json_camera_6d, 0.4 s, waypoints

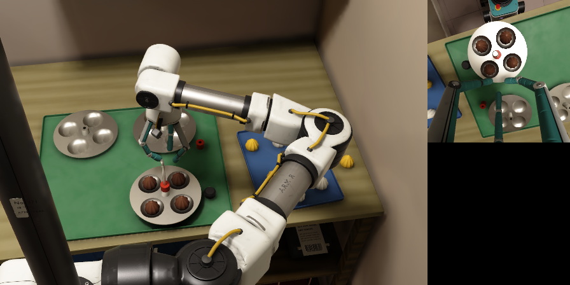R -116 30 1356, -1 65 76, -79 -47 39, 32, tips 0 -23 199, 20 11 200, -19 11 200. Base. Camera 1164, 1 -65 -76
{"arm": {"position": [-0.116, 0.030, 1.356], "rotation": [-0.610, 0.598, -0.519, -0.792, -0.466, 0.393], "gripper": 0.032, "thumb": [0.000, -0.023, 0.199], "index": [0.020, 0.011, 0.200], "middle": [-0.019, 0.011, 0.200]}, "base": [0.000, 0.000, 0.000]}

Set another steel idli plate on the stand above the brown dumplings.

{"arm": {"position": [-0.141, -0.069, 1.503], "rotation": [-0.573, 0.625, -0.530, -0.819, -0.444, 0.363], "gripper": 0.032, "thumb": [0.000, -0.022, 0.199], "index": [0.020, 0.011, 0.200], "middle": [-0.020, 0.011, 0.200]}, "base": [0.000, 0.000, 0.000]}
